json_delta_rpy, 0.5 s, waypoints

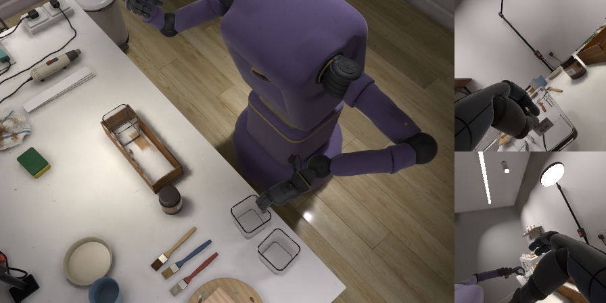R 467 -293 313, -43 87 -25, 76 50 43, 83, tips 17 -11 104, 26 92 107, 7 92 107. L 583 383 89, 53 -6 -85, -84 9 -53, 0, tips 17 -33 105, 26 -47 106, 7 -47 106. Camera 951 667 1249, -30 -38 -87, -77 64 -1

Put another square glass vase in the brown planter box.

{"right": {"position": {"x": -0.2, "y": -0.2, "z": 0.0}, "rotation": {"roll": 0.0, "pitch": -0.1, "yaw": 0.0}}, "left": {"position": {"x": 5.0, "y": -22.6, "z": 87.1}, "rotation": {"roll": -0.1, "pitch": -0.3, "yaw": 0.0}, "thumb": {"thumb_x": 3.2, "thumb_y": -27.1, "thumb_z": -14.1}, "index": {"index_x": 0.0, "index_y": 19.9, "index_z": -12.0}, "middle": {"middle_x": 0.0, "middle_y": 10.9, "middle_z": -6.0}}}
